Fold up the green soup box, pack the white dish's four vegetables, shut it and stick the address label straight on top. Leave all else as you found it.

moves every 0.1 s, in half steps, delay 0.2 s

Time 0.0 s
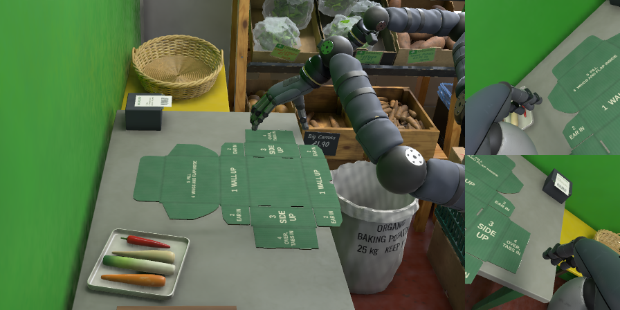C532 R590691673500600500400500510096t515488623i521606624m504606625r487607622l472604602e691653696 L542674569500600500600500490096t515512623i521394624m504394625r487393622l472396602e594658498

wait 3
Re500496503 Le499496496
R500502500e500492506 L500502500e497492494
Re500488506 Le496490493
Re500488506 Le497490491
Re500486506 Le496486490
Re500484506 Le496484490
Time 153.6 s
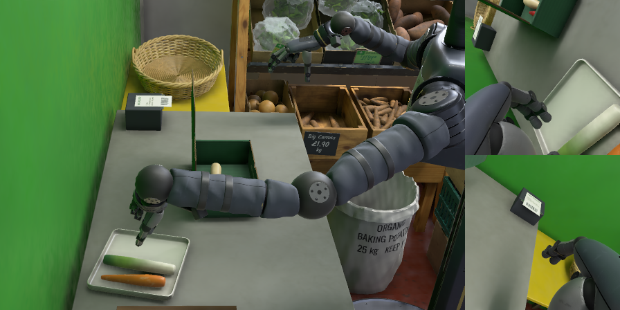C532 R560694689479598502403479510096t515488623i523606624m506607626r490540566l479539560e663684713 L466719513465594497482490402036t515479624i524428626m507428625r490460566l478461560e552674497

hold
hold
hold
hold
hold
hold
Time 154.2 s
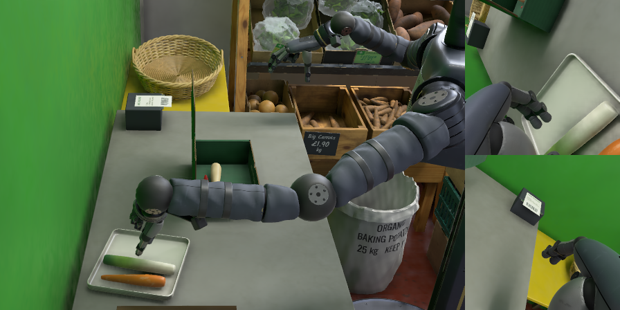C532 R561694689479598502403479510096t515488623i523606624m506607626r490540566l479539560e663684713 L466722513465593496482489402036t515479624i524428626m507428625r490460566l478461560e552676497

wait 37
L500502500t500501500i500499500m500499500
L500520497500498500500t500504500i500496500m500496500
L500538497500496500500
L500544497
L500540497500498500500t500501500
L499534499
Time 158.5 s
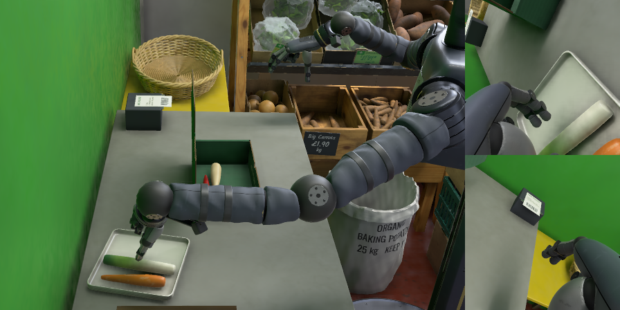C532 R561694689479598502403479510096t515488623i523606624m506607626r490540566l479539560e663684713 L466728512465593496484489402043t515482624i524424626m507424625r490460566l478461560e552678498

L500526500
L500514500
hold
hold
hold
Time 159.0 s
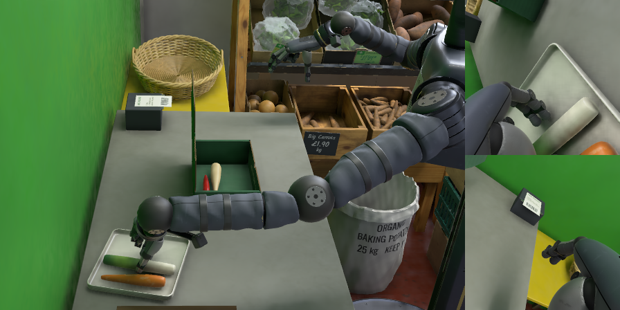C532 R561694689479598502403479510096t515488623i523606624m506607626r490540566l479539560e663684713 L466733512465593496484490402044t515483624i524424625m507424625r490460566l478461560e552678500

hold
Lt500495500i500504500m500504500
Li500505500m500505500
Lt500495500m500505500
Lt500495500i500505500m500505500
L500502497t500496500i500505500m500505500
Lt500496500m500505500
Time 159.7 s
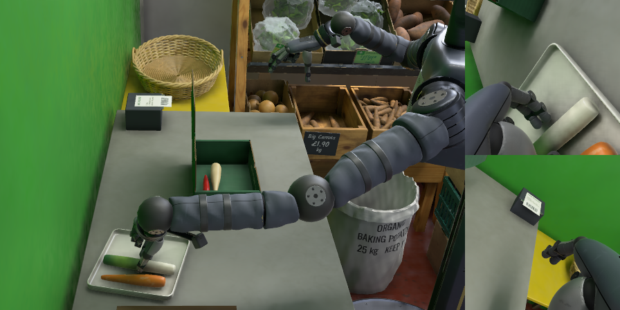C532 R561694689479598502403479510096t515488623i523606624m506607626r490540566l479539560e663684713 L466734513465593496484490402034t515478624i523428625m507429625r490460566l478461560e552678500

Lt500495500i500505500m500505500
Lt500495500i501505500m500505500
L500490500t500495500m500505500
L500466500t500495500i500505500m500505500
L500432500t500501500i500503500m500506500
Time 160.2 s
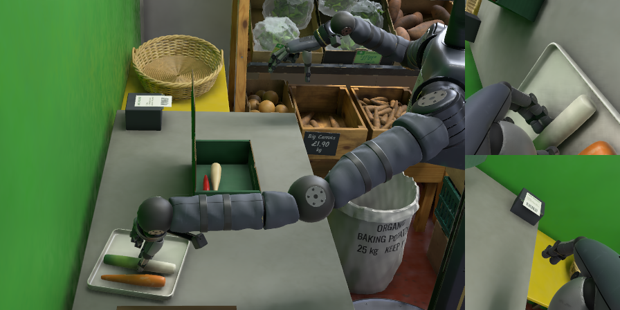C532 R561694689479598502403479510096t515488623i523606624m506607626r490540566l479539560e663684713 L466733512465594495484489402019t515471625i524436625m507437626r490460566l478461560e552679499

L503400500t500502500i500499500m500506500
L513398505501496501500m500506500
L535424511501488501500i500498500m500506500
L553448516503482500500t500497499i500502500m500501499e553522434
L564460519504478502500t500497500i500501500m500501500
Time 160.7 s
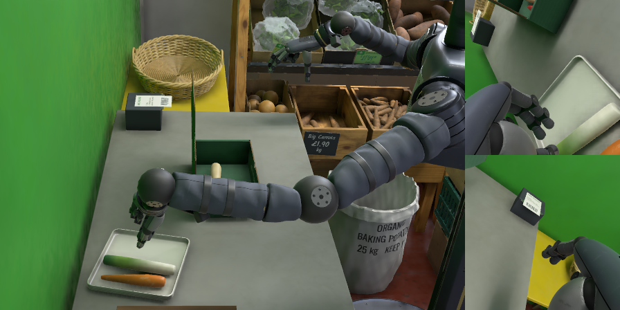C532 R561694689479598502403479510096t515488623i523606624m506607626r490540566l479539560e663684713 L467713513464593495487489401015t515471625i524437625m507446626r490460566l478461560e556677491

L580476527506474503500t500494500i500505500m500502500
L594490533507470505500t500495500i500505500
L608496537507466505500t500494500i500505500
L616498540507462505500t500495500i500506500
L615500554507456505500t500495500i500506500e586480442
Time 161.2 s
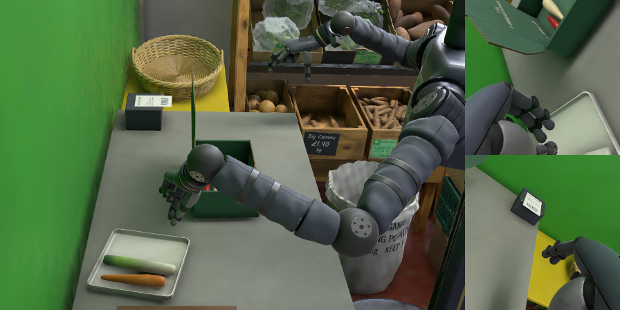C532 R561694689479598502403479510096t515488623i523606624m506607626r490540566l479539560e663685713 L492705520463592488515493401004t515464624i524443626m507449625r490460566l478461560e578681470

L609504571508450506500t500495500i500506500e561502471
L587506588510444507500t500498499i499502499m500501499e519542512
L557508603510438507500t500494498i499503499m499503499r500500499l501499499e472586561
L525506613511434509500t501489496i498505498m499505497r500500497l501500497e433612614
L501504619511434509500l501500497e416612654
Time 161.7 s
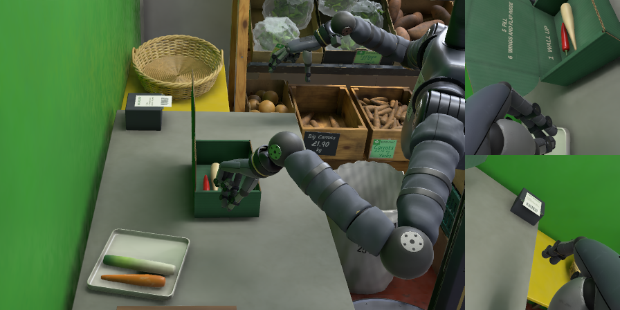C532 R561694689479598502403479510096t515488623i523606624m506607626r490540566l479539560e663684713 L517706540466591477560502420000t515459624i524449625m506450625r490460566l479461559e588688468

L491502623511434509500t500497499i500502499m500501499r500500497l501500497e417590678
L488504623510434510500t500497499r500500497l500500498e428562687
L488506623510434510500l500499498e443538686
L488506620508434509500r500499498e462520683
L489504609508442509500e507524684
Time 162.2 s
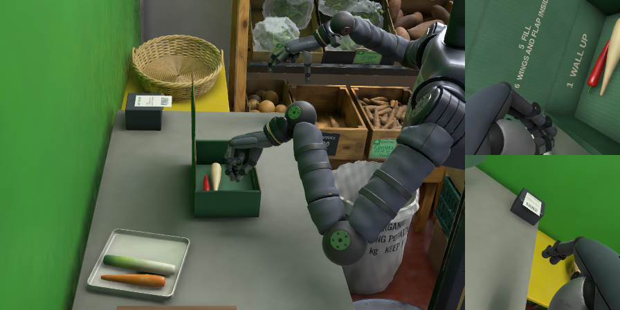C532 R561694689479598502403479510096t515488623i523606624m506607626r490540566l479539560e663685713 L517708569474591468592514464000t515458624i524449625m506450625r490460562l479461555e569709514

L491502590505452509500e539526668
L498504557503470506500e535514609
hold
L499502499500498500500
hold
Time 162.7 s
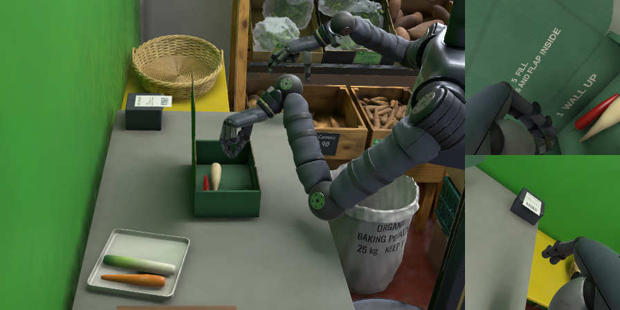C532 R561694690479598502403479510096t515488623i523606624m506607626r490540566l479539560e663684713 L515708592483592464598521507000t515458624i524449625m506450625r491459560l479460554e573713548

hold
hold
L500500500
hold
hold
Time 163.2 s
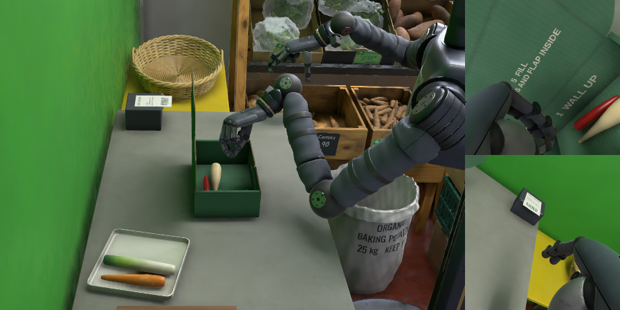C532 R561694690479598502403479510096t515488623i523606624m506607626r490540566l479539560e663685713 L515709592483592464598521507000t515458624i524449625m506450625r491459560l479460554e573713548

hold
hold
hold
hold
hold
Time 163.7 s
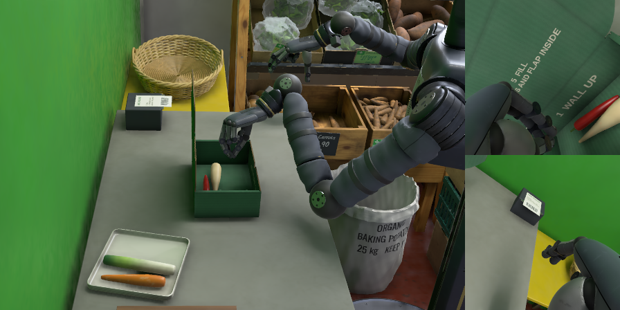C532 R561694689479598502403479510096t515488623i523606624m506607626r490540566l479539560e663685713 L515709591483592464598521507000t515458624i524449625m506450625r491459560l479460554e573713548

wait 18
L503498468497518497500t500499500i499500500m501500500r499500501l500500501
L507498434496536496500t500508501i501492501m501491501r500500502l500500502
L509498404493550493500t500517501i501484501m500485501r500500502l500501504
L510496390492558491500t500519500i501482501m499483500r500500502l500501504
L511494386492560491500i499485500m499485500r500500502
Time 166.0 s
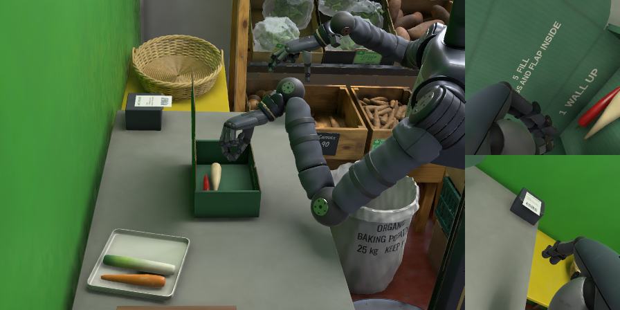C532 R561694690479598502403479510096t515488623i523606624m506607626r490540566l479539560e663685713 L516708582479591465598518489002t515462624i524445626m507445625r490459562l479460556e575716533

L513494387492560491500i499492499r500500502
L511494389490560493500t500503500r500500502
L510494390490562493500
L498494392490562490500r500501501
L483494396492560488500r500501501
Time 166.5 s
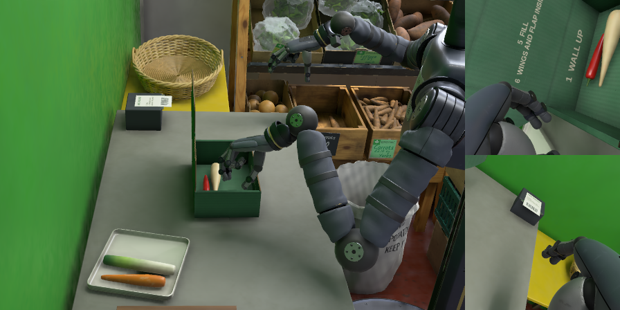C532 R561694689479598502403479510096t515488623i523606624m506607626r490540566l479539560e663685713 L518707549467590474573507432037t515479624i524428625m506427626r490459565l478461559e587711492

L455496405493560490500
L431496417492558491500
L408496433493552493500e447450489
L394498448495546494500e421464521
L390500460495542494500e406466540
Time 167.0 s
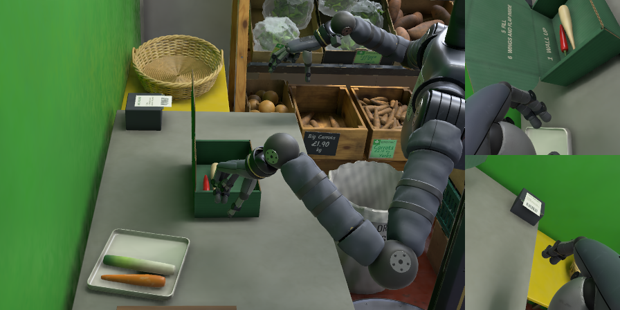C532 R561694689479598502403479510096t515488623i523606624m506607626r490540566l479539560e663684713 L503705525463592486528496404037t515479624i524427625m506427626r490460566l478461559e586693473

L391502465493538495500e400462554
L401504467494534497500
L412508470494530497500
L423520476494526497500
L438544481496520498500
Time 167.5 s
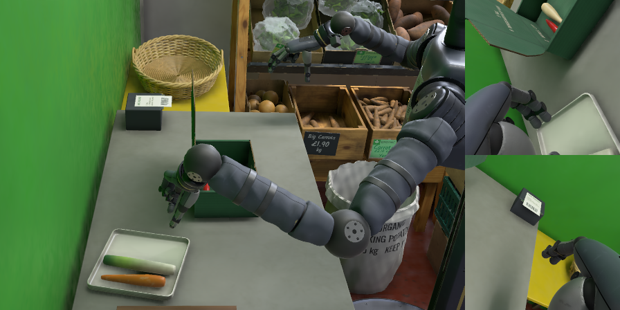C532 R561694689479598502403479510096t515488623i523606624m506607626r490540566l479539560e663685713 L478706516464593494496492400037t515479624i524427625m506427626r490460566l478461559e561682487

L458564487497514500500
L482572492497508500500
L497560497497502500500
L501532499
hold
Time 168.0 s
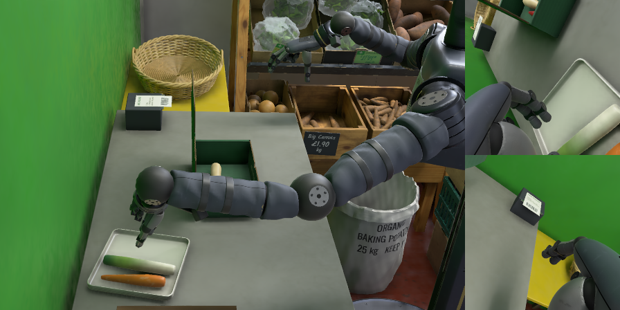C532 R560694689479598502403479510096t515488623i523606624m506607626r490540566l479539560e663685713 L466719513465594497481490402037t515479624i524427625m506427626r490460566l478461559e552677498

hold
hold
hold
hold
hold
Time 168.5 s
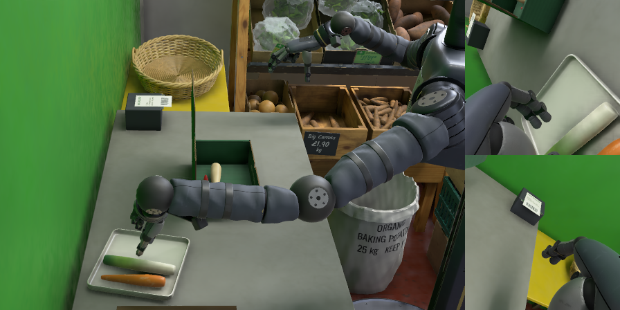C532 R561694689479598502403479510096t515488623i523606624m506607626r490540566l479539560e663685713 L466722513465593496482489402037t515479624i524427625m506427626r490460566l478461559e552677498

hold
L501520499t500501500i500499500
L502540496500498500500
L500546494
L499540496
L500534500
L501528501
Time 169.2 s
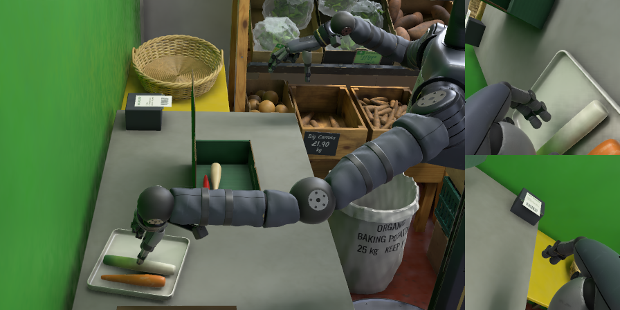C532 R561694689479598502403479510096t515488623i523606624m506607626r490540566l479539560e663685713 L466729512465594496483490402038t515480624i524427625m506427626r490460566l478461559e552679500

hold
hold
L500504497
hold
Li500499501
hold
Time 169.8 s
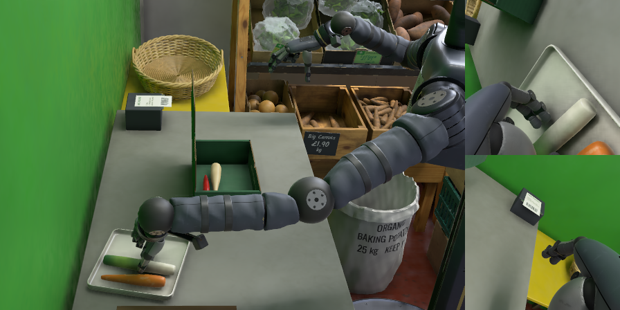C532 R561694689479598502403479510096t515488623i523606624m506607626r490540566l479539560e663685713 L466733512465593497483490402038t515480624i523427626m506427626r490460566l478461559e552680501

hold
L499506499
hold
Li501498500
hold
Lt500495500i501505500m500506500
L499506499i500504500
L497506497t500495500i500505500m500506500
Lt500495500i500505500m500506500
Li500505500m500506500
Lt500495500i500505500m500506500
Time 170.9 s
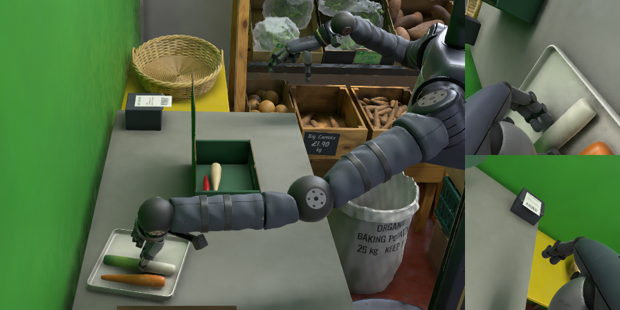C532 R561694690479598502403479510096t515488623i523606624m506607626r490540566l479539560e663685713 L466734512465594497483490402028t515475624i524431625m506433626r490460566l478461559e552679501

Lt500495500i500505500m500506500
Lt500500499i500505500m500501499
Lt500501500i500505500
L500488497t500495499i500501500m500503499
L500464497t501489498i500501499m500506499r500499499l500500499
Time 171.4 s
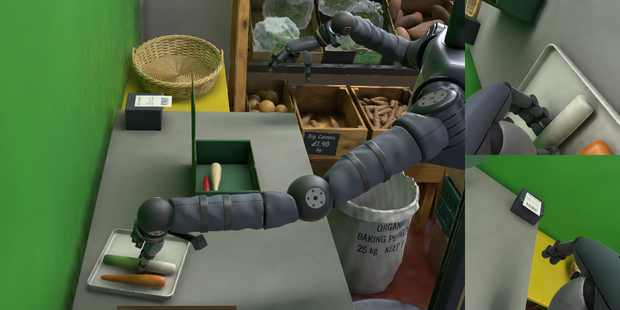C532 R561694689479598502403479510096t515488623i523606624m506607626r490540566l479539560e663685713 L466734512465593497483490402020t515473624i523438626m506439625r490460566l478461559e552679501

L499426499t501485496i499503498m500507498r500500497l501500497
L501396501t501491498
L517398506501494501500t500494499i500503500m500503499r500500497l501499497
L539428513501486501500t499505503i501500502m500501502r500500503l500500503
L556450516504482502500t499503502i501501501m500501502
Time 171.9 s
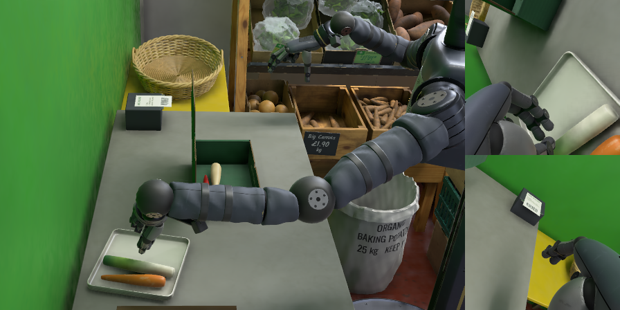C532 R561694689479598502403479510096t515488623i523606624m506607626r490540566l479539560e663685713 L467714512464593496485490402001t516460622i523442624m506446623r490460563l479461556e553677496

L567464520506478503500t499501502i500503501m500502502e565536437
L582480527506472503500t500497501i500505500m500503500
L595492535506468503500t500496500i500505500
L607496539507464505500t500495500i500506500
L617498544507460505500t500495498i500503499m500502499r500500499l500500499e601528447
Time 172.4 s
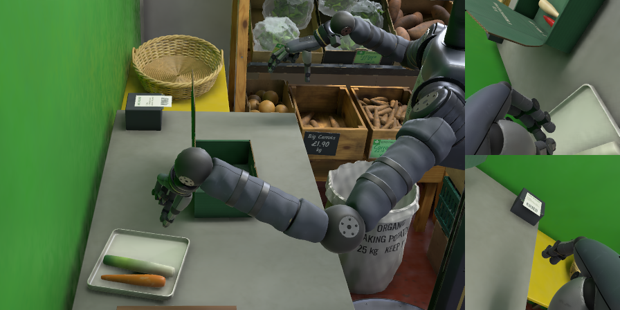C532 R561694689479598502403479510096t515488623i523606624m506607626r490540566l479539560e663684713 L484706517463593491505492400000t515461625i524445626m506449626r490460566l479461560e573688479

L617500558508454506500t501491497i499505498m500504498r500500497l500500498e587534471
L603504573508448506500t501491497l501500497e562542497
L579506591508442506500t500496499i499502499m500502499r500500497e521554532
L550506604510436507500t500497499r500500497l501500497e479564571
L521504614511434509500e445572611
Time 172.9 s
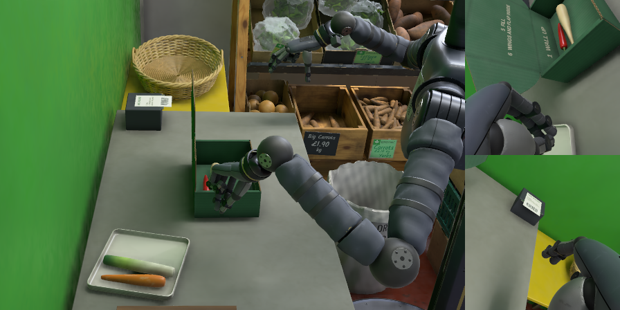C532 R561694689479598502403479510096t515488623i523606624m506607626r490540566l479539560e663684713 L515706535464591479551501414000t515457624i524449625m506450625r491460563l479461557e592698474

L500504620511434509500r499499498l500499499e429568645
L490504621511434509500l500499499
L487504621510434510500
L488504620510434510500
L488504620508436509500r500499500
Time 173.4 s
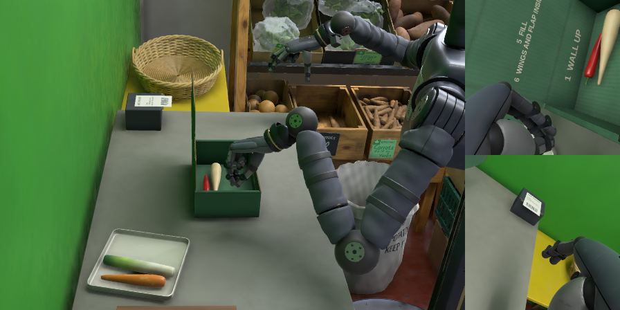C532 R561694689479598502403479510096t515488623i523606624m506607626r490540566l479539560e663684713 L517708563472591470588512455000t515458624i523449625m506450625r490459561l479460555e576714512

L490504604508444509500
L493504583507454507500e500490620
L495502548504472504500e508496577
Le507500529
hold
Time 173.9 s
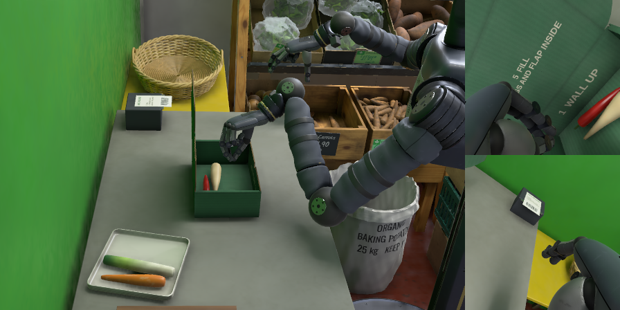C532 R561694690479598502403479510096t515488623i523606624m506607626r490540566l479539560e663685713 L515709591483592465598520506000t515458624i523449625m506450625r490459561l479460555e573713548

hold
hold
hold
hold
L500500500
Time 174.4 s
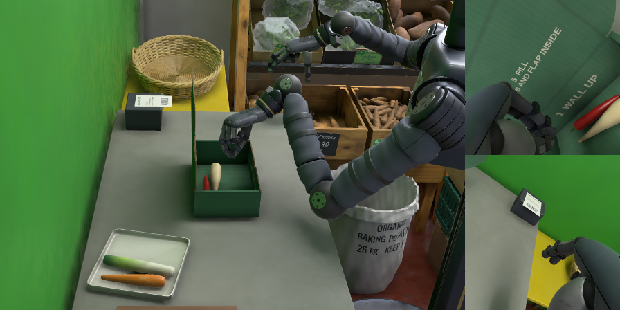C532 R561694689479598502403479510096t515488623i523606624m506607626r490540566l479539560e663684713 L515709591483592465598521507000t515458624i523449625m506450625r490459561l479460555e573713548

hold
hold
hold
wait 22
L503498465499518499500
L507496428497540497500t500500499i500498501m500499500r500500501l500500501
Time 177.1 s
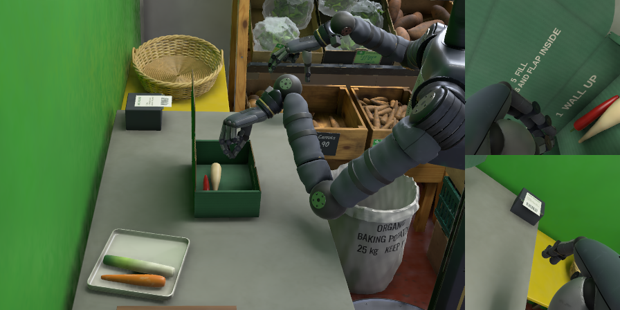C532 R561694689479598502403479510096t515488623i523606624m506607626r490540566l479539560e663684713 L515709591483592465598521507000t515458624i523449625m506450625r490459561l479460555e573713548

L511496397496554496500t500510501i501489501m500489501r500500502l500500502
L513496384496560496500t500519501i501483501m500480501r500502503l501502503
L513494382494564497500t500519501i500483500m500483500r500502503l501502503e540494329
L512494383493566495500i500488499m500488499r500501503l500501502
L510494384495566494500
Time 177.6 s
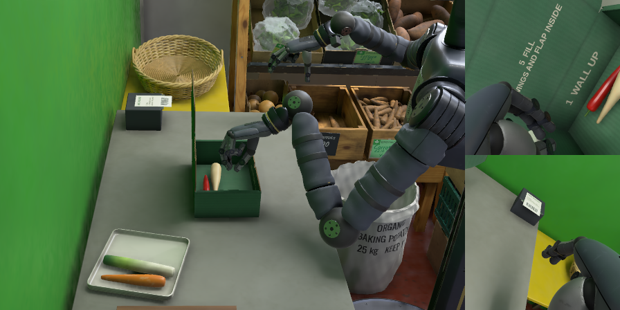C532 R561694689479598502403479510096t515488623i523606624m506607626r490540566l479539560e663685713 L517708569472592471592517465020t515470625i524436626m506436626r490460563l479461557e580716512

L507496384496566493500m500497500l500499501
L496496387495564494500r500499501e570420361
L479494392495564494500e549420397
L449494400497564494500e508428435
L424494409497562494500e466440469
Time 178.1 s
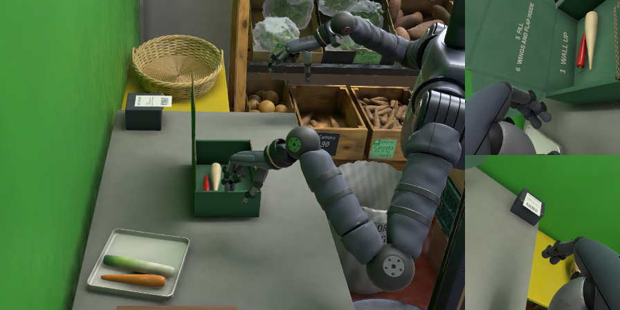C532 R561694689479598502403479510096t515488623i523606624m506607626r490540566l479539560e663684713 L516706535462592488550509414036t515479625i524428625m506428625r490460566l479461559e596698472

L407496426497556497500e432454500
L399500441497548497500e410466526
L403500451496542498500e401472543
L410500456496538498500
L417500460496534498500
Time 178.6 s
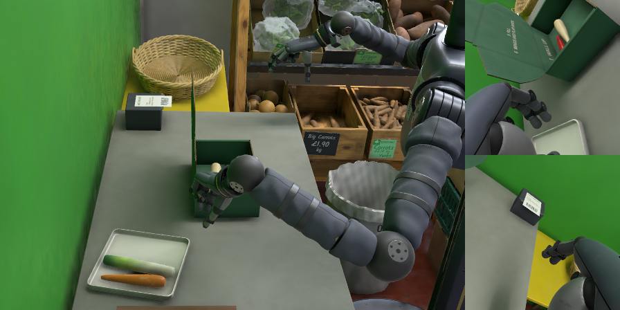C532 R561694689479598502403479510096t515488623i523606624m506607626r490540566l479539560e663684713 L492706516464593504503506400036t515479625i524428625m506428625r490460566l479461559e578686473

L426498465496530498500
L436498469496524498500
L461498482497514500500
hold
hold
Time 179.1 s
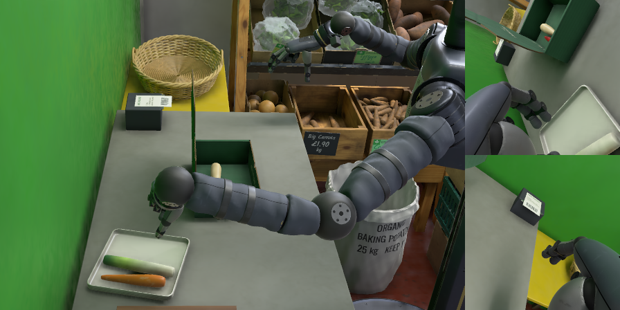C532 R560694689479598502403479510096t515488623i523606624m506607626r490540566l479539560e663685713 L474705508468594511478504403036t515479625i524428625m506427625r490460566l479461559e556674489

hold
L499500499500500500500
hold
hold
B506500500
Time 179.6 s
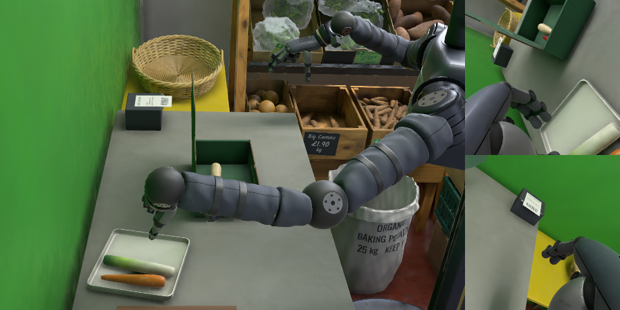C532 R561694689479598502403479510096t515488623i523606624m506607626r490540566l479539560e663685713 L474705508467594511478504403036t515479625i524428625m506427625r490460566l479461559e556674489

B518500500
B529500499
L491508503 B529500498
B518500498
hold
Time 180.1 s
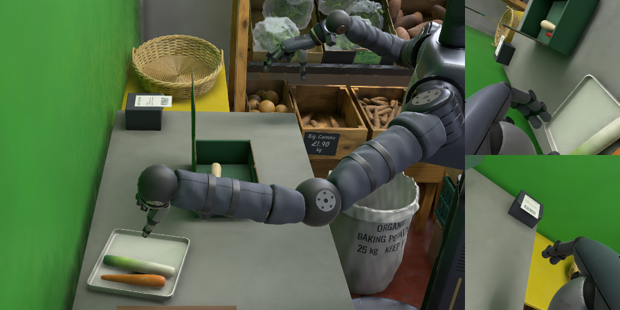C532 R552694691479598502403479509096t515488623i523606624m506607626r490540566l479539560e653685716 L466705510467594511478504402036t515479625i524428625m506427625r490460566l479461559e547674492

hold
hold
hold
hold
hold
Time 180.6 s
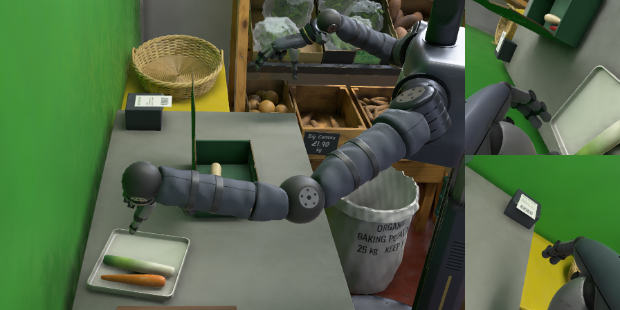C532 R551693692479598503403479510096t515488623i523606624m506607626r490540566l479539560e653684716 L464705511467594511478503403036t515479625i524428625m506427625r490460566l479461559e545674492

hold
hold
hold
hold
hold
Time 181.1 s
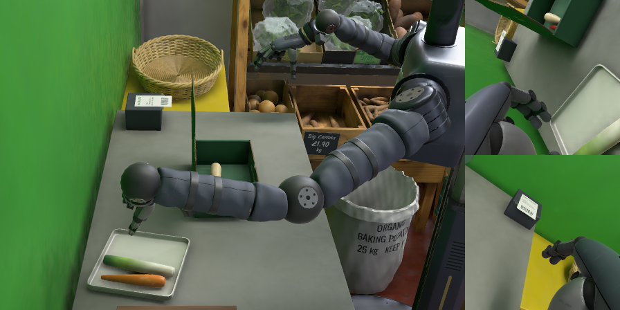C532 R550694693479598502403479510096t515488623i523606624m506607626r490540566l479539560e652685717 L463705511467594511478503403036t515479625i524428625m506427625r490460566l479461559e545674492

hold
hold
hold
hold
hold
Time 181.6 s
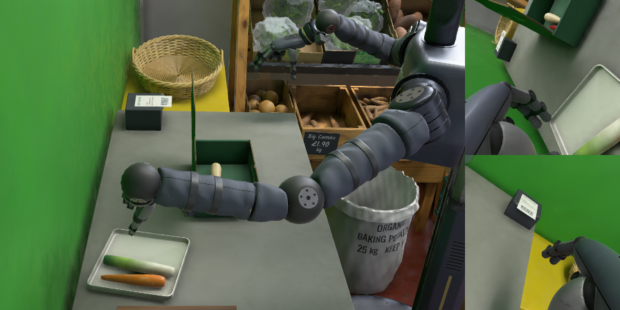C532 R550694693479598502403479510096t515488623i523606624m506607626r490540566l479539560e652685717 L463705511467594511478503403036t515479625i524428625m506427625r490460566l479461559e545674492

hold
hold
hold
hold
L500506500
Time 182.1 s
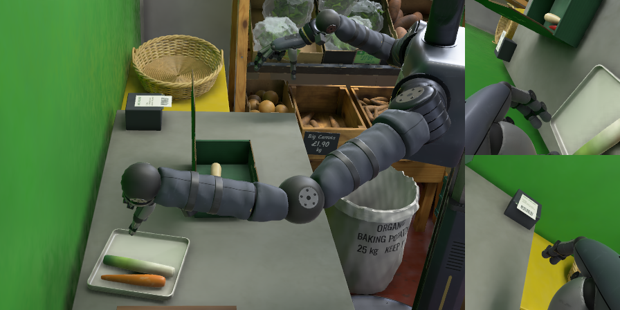C532 R550694693479598502403479510096t515488623i523606624m506607626r490540566l479539560e652685717 L463705511467594511478503403036t515479625i524428625m506427625r490460566l479461559e545674492

L500532500t500501499i500499500m500499500
L500560500500502500500
L500582500t500501500
L500590500
L500584500
L500570500
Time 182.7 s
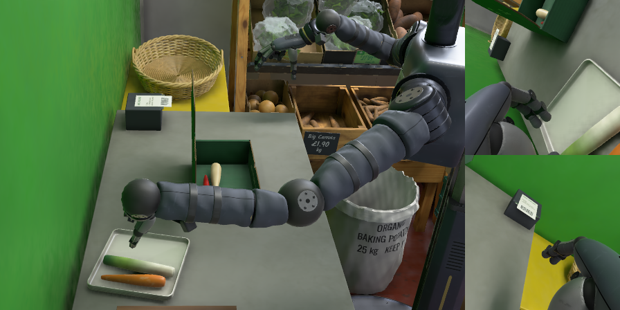C532 R550694693479598502403479510096t515488623i523606624m506607626r490540566l479539560e652685717 L463722512468594511477504403039t515480624i524427625m506427625r490460566l479461559e546679495

L501554501
L500538500
L500520500
hold
hold
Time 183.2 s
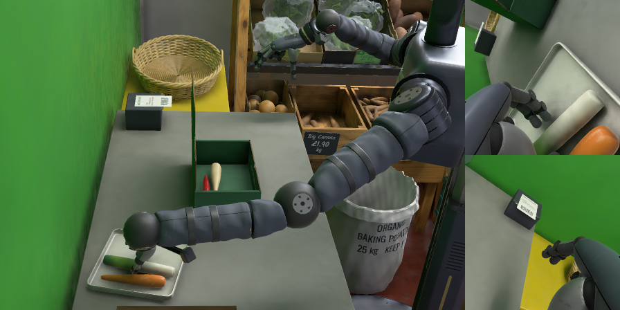C532 R550694693479598502403479510096t515488623i523606624m506607626r490540566l479539560e652684717 L463734512468594511477504403038t515480625i524427625m506427625r490460566l479461559e545681499

Li500499501
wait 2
Lt500494500i500504500m500505500
Li500505500
Lt500494500m500505500
Lt500495500i500505500m500505500
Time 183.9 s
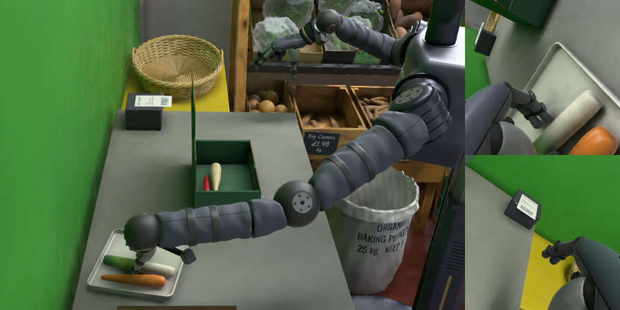C532 R550694693479598502403479510096t515488623i523606624m506607626r490540566l479539560e652685717 L463734512467594512477504403032t515476625i523429625m506430625r490460566l479461559e545681499

Lt500495500i500506500m500505500
Lt500495500m500505500
Lt500495500i500507500m500505500
Lt500500499i500507500m500505500
Li500508499m500500499
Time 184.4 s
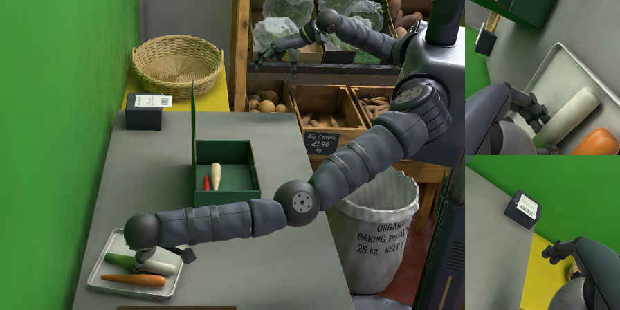C532 R550694693479598502403479510096t515488623i523606624m506607626r490540566l479539560e652685717 L463734512467594512477504403021t515470625i523432626m506436626r490460566l479461559e545681499

Lt500500499i500509499
Li500508499
Li500503499m500501500
Lt500494499i500504498m500503499r500500499
Lt501490498i499505498m500505499r500500497l500500497
